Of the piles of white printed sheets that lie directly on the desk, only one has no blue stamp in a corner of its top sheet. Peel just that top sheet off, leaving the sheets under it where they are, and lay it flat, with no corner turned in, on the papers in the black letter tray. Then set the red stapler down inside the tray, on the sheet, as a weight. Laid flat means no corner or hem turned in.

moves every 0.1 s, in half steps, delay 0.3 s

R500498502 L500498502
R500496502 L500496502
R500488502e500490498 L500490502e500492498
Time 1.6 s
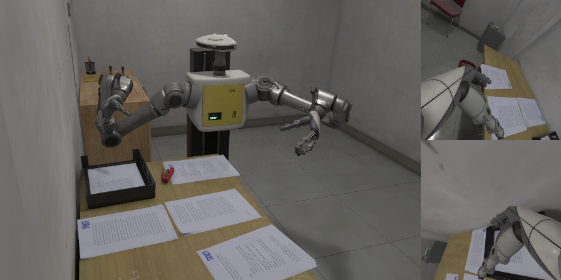C522 R408625598549527417416539463104t509490633i525612635m507613635r489613631e378675683 L578626566411541481466467588104t509510633i525388635m507387635r489387631e651639666

R503480504e500482498 L503480504e500484500
R503470504e502472500 L503470504e500474500
R501464504e502466500 L503464504e500466500
R500454502e500456498 L500454502e500458498
R500448502e495448495 L500448502e499452496
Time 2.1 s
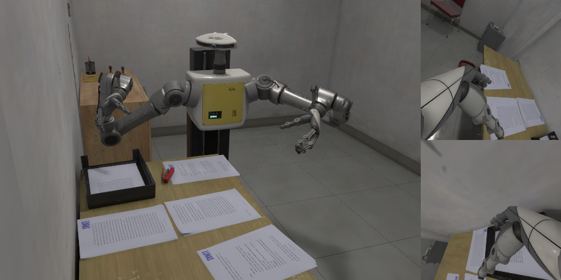C522 R408622598549527417416540463104t509490633i525612635m507613635r489613631e378673683 L579624566411541481466467588104t509510633i525388635m506387635r489387631e651638666

R500442502e492442491 L500442502e499450496
R501448504e495450495 L503448504e500454498
R503452504e500456498 L501454504e498460498
R503456504e502458500 L501458504e498460498
R502454502e500456500 L500456502e498456498
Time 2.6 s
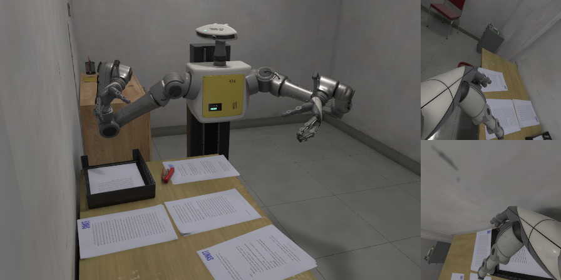C522 R408610598549528417416540463104t509490633i525612635m507613635r489613631e377662682 L578611566411541481466467588104t509510633i525388635m507387635r489387631e651626666

R500454502e500454498 L502454502e500456498
R500454502e500456498 L503454504e500458498
R501454504e500456498 L501454504e500458498
R503454504e500456498 L501456504e500458498
R503456504e500458500 L500456502e498458498
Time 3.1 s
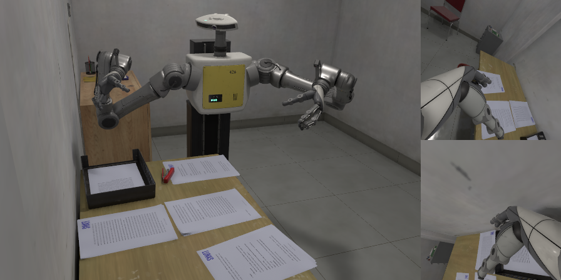C522 R408599598549528417416540463104t509490633i525612635m507613635r489613631e377650682 L579600566411541481466467588104t509510633i525388635m507387635r489387631e651615666

R500454502e500456498 L502454502e498458498
R500454502e500456498 L500454502e498458498
R500456502e502458500 L501456504e500458500
R503456504e502458500 L501456504e500458500
R501452504e500454498 L503454504e500456500
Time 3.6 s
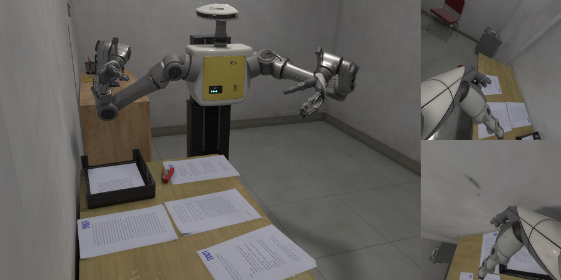C522 R408586598549528417416540463104t509490633i525612635m507613635r489613631e377637682 L578588566411541481466467588104t509510633i525388635m507387635r489387631e651602666

R501450504e498454498 L503452504e500456498
R501452504e500454498 L502454502e498456498
R503454504e502456500 L500454502e498458498
R502452502e500452498 L501452504e498454498
R500450502e500452498 L501450504e500454498
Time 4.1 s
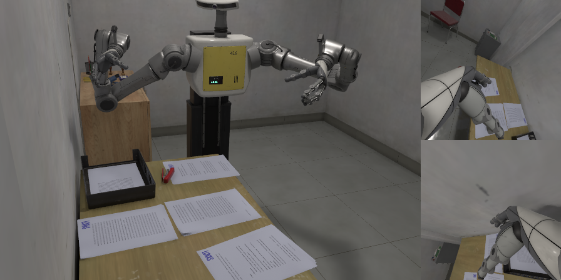C522 R408576598549527417416540463104t509490633i525612635m507613635r489613631e377628682 L579578566411541481466467588104t509510633i525388635m507387635r489387631e651592666

R501450504e500452498 L503450504e500454498
R501452504e500454498 L501452504e498454498
R503454504e500456498 L501454504e500456498
R503458504e502460500 L500458502e498460498
R503464504e507466503 L502464502e498464500
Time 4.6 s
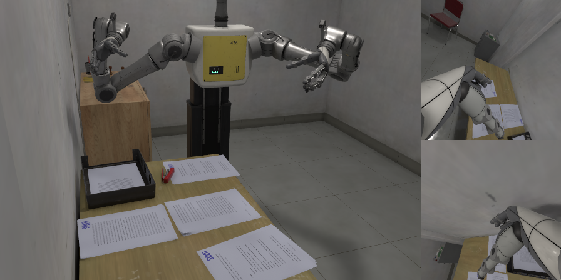C522 R408563598549527417416540463104t509490633i525612635m507613635r489613631e377613682 L578564566411541481466467588104t509510633i525388635m506387635r489387631e651578666

R500472502e507474505 L503474504e498472502
R500480502e502482502 L503482504e500482500
hold
hold
hold
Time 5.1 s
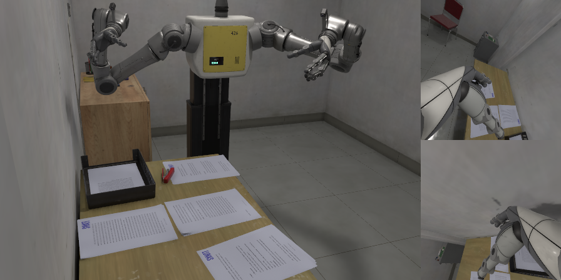C522 R408555598549527417416540463104t509490633i525612635m507613635r489613631e378606683 L579557566411541481466467588104t509510633i525388635m506387635r489387631e651570666

L501496504
hold
hold
Ri499500500m500493500r500499500
Ri496500500m499472494r499479500
Ri493500500m499446474r499445485
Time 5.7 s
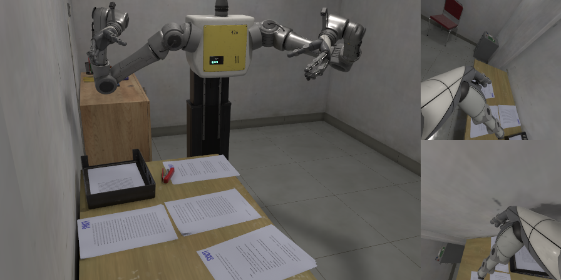C522 R408555598549527417416540463104t509490633i525612635m507613635r489613631e378605683 L578557566411541481466467588104t509510633i525388635m506387635r489387631e651570666

Ri493500499m500446451r500438458
Rm501468458r501458444
Ri498502499m501491478r502486459
Rm501498492r501498482
Rm500499494r501500495
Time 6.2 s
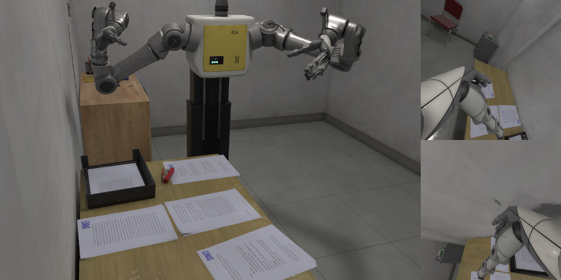C522 R408555598549527417416540463074t509490633i518609635m506551597r488549601e378605683 L578557566411541481466467588104t509510633i525388635m506387635r489387631e651570666

R506502501498498502500t500501500i500502499r500500498
R533524490497490509500m500500498
R561550479496480515500t500502501i500502500
R578564472495474519500
R582566470496472521500t500502500i500501499
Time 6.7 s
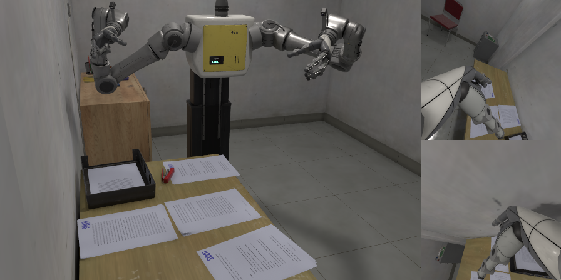C522 R408555598549527417416539463071t509490633i516609635m507547581r489543572e379606683 L578556566411541481466467588104t509510633i525388635m506387635r489387631e651570666

R582564472496472521500t500506501i500496501m500500499r500500499
R580564472495472519500t500499500i500499501m500501500r500501500e539544501
R580564472493474519500t500501500m500500501r500500501
R580566470493474519500t499503501i500491501m500500499r500500499
R582566470496472521500t500498500i500501500m500499500r500499500
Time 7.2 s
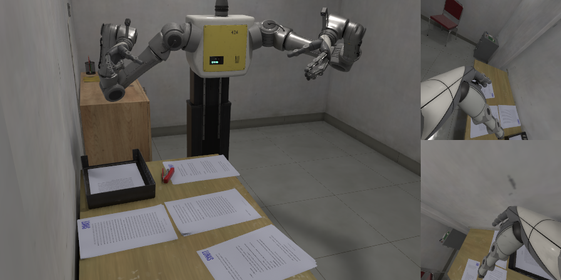C522 R429572590562535429421523443066t509494634i516607635m507547580r489543571e388618685 L579557566411541481466467588104t509510633i525388635m506387635r489387631e651569666

R582566470496472521500t500500499i500502499
R582564470495472519500t500500499m500500501r500500501
R580564472495474519500t500504501i500501500r500501500
R580566470495474519500t500519503i500487502m500500497r500501498e522516472
R582566470496472521500t501503500i500506499m500501500r500501500e521514466
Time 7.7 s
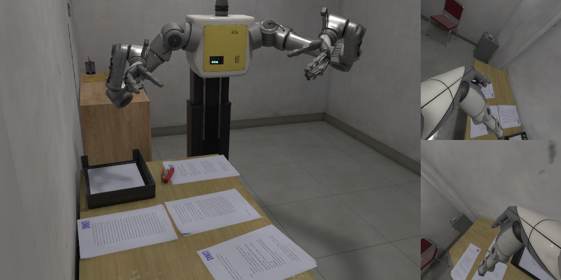C522 R450590582570544443435507425064t509494634i517603637m507546580r489543571e395625683 L579557566411541481466467588104t509510633i525388635m506387635r489387631e651569666

R582564470496472521500t500498498i500506498m500500501r500500501
R582564470496474521500t499493498
R582566470495474519500t500498499
R582566470495472519500t500501500
R582566470496472521500
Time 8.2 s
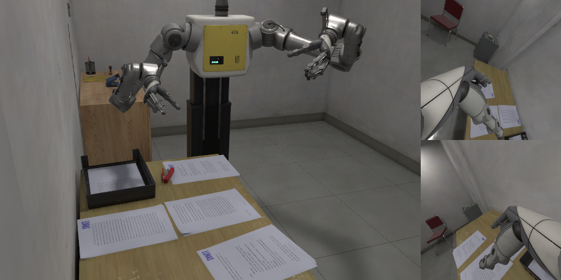C522 R469605575573553457452495412057t511502635i517602637m507547580r489544571e399627677 L579556566411541481466467588104t509510633i525388635m506387635r489387631e651569666

R582564468496474521500t500502500i499503498e528502436
R582564468495474519500i499501498e533502433
R582564470495472519500t500510500i500499500m500500498r500500498e533498431
R582564470496472521500t500501500i500508498m500500499r500499500
R584564467496474521500t500501500i500505499
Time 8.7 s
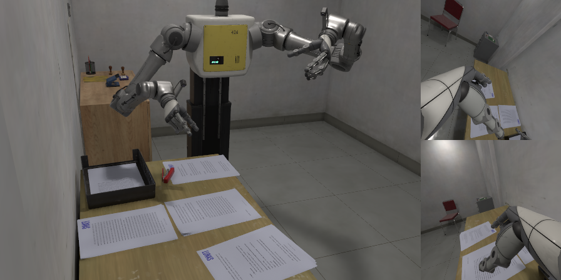C522 R492625566570566473478484404056t510501634i516601637m507547581r489544572e405628661 L579556566411541481466467588104t509510633i525388635m507387635r489387631e651569666

R584564467494474521500i500499499m500500501r500500501
R584564469494474521500t500501500i500492500
R582564470495474519500t500502500
R582564470495474519500t501514500i501490502m500500498r500500497e562484426
R584564469496472521500t500500499i500501500m500501500r500500499e571482427
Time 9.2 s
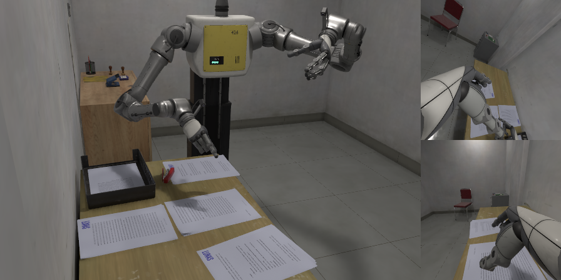C522 R511641559563576485503479402055t511505634i516605636m507547580r489543572e413627646 L579556566411541481466467588104t509510633i525388635m507387635r489387631e651569666

R580560472495474519500t500498500i500500499m500500501
R550538481496484513500i500503499m500500501r500500502
Ri500499499r500500501
R500498500t500507500i500494500
Rt501522498i501479499m500500497r500500497
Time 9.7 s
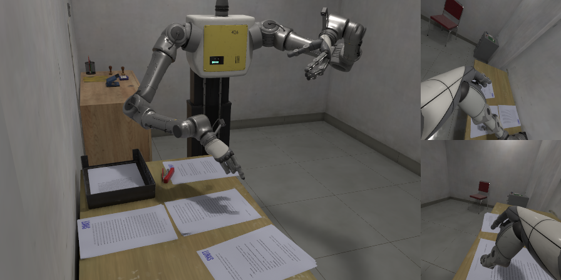C522 R534659550550586496531478408049t512507634i516597636m507547580r489543571e430622627 L579557566411541481466467588104t509510633i525388635m507387635r489387631e651569667

R500500502500500502500t500498500i499500500m499500500r499500500
R507516503500502514500i500507500m500500501r500500501
R513532502502502526500
R519538503502504534500
R517538503502504536500
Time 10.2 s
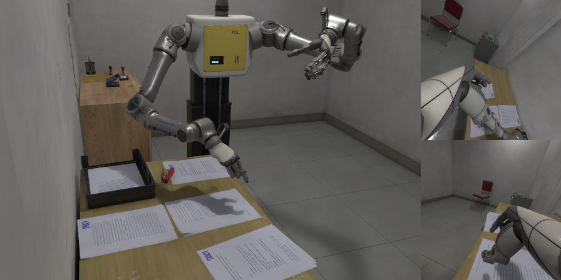C522 R534660550549587496533478408030t513519634i517585636m506547579r489543570e430621626 L579556566411541481466467588104t509510633i525388635m507387635r489387631e651569667

R517538503502504536500
R517538503502504536500e559482465
R517538503502504536500e560472457
R514538502502502534500e559466455
R508538501502502524500e545470464
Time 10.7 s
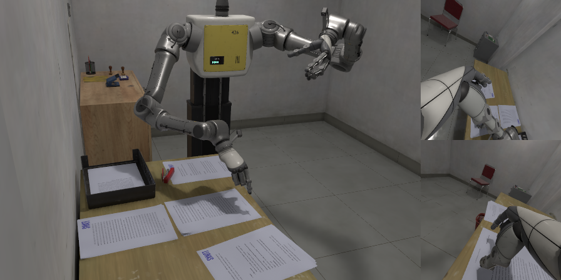C522 R537671550521598497535490407049t511506634i517596636m507547580r489543572e444620620 L579556566411541481466467588104t509510633i525388635m506387635r489387631e651569667

R502536502e528476475
R498532502e516486485
R498524502e513492492
hold
R498502502
